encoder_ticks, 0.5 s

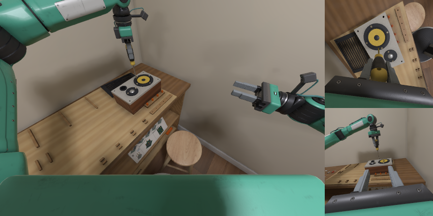R joints 111 101 -117 133 -3 27 86, 448 -283 268, 50 87 0, 87 -50 0, 48. L joints 112 27 -98 74 108 -97 -27, 678 154 292, 1 0 -100, -96 -27 -1, 33. Torso joints 553. Base. Head 0 50. Camera 131 -1 539, 63 0 -77, 0 -100 0
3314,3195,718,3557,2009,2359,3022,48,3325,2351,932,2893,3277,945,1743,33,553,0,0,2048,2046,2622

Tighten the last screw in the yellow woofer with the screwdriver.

3314,3195,717,3557,2009,2359,3022,48,3353,2357,895,2926,3311,963,2212,0,553,0,0,2048,2047,2622
